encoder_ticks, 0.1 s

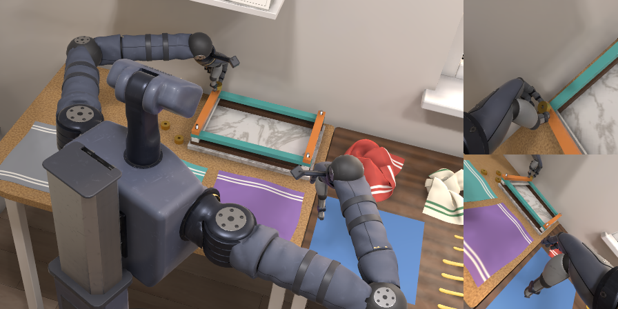R joints 92 83 -78 133 -87 63 -170, 405 -245 932, 0 0 -100, 74 67 0, 96, tips 15 -12 123, 21 106 124, 4 106 125, -13 107 122, -28 104 102. L joints 85 50 -84 95 55 -74 62, 636 271 870, 0 0 -100, -97 -22 0, 11, tips 16 -28 124, 15 -65 126, 7 -44 69, -10 -42 61, -22 -41 56. Torso joints 565. Base. Camera -675 -733 2144, 59 42 -69, 63 -77 8
3093,2991,1157,3561,1063,2767,114,96,15,-12,123,21,106,124,4,106,125,-13,107,122,-28,104,102,3020,2620,1095,3132,2676,1211,2748,11,16,-28,124,15,-65,126,7,-44,69,-10,-42,61,-22,-41,56,565,0,0,2048

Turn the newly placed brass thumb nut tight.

3093,2991,1157,3562,1063,2768,115,96,15,-12,123,21,106,124,4,106,125,-13,107,122,-28,104,102,3020,2620,1095,3132,2676,1211,2748,0,14,-41,121,18,-51,122,7,-44,68,-10,-42,61,-22,-41,56,565,0,0,2048
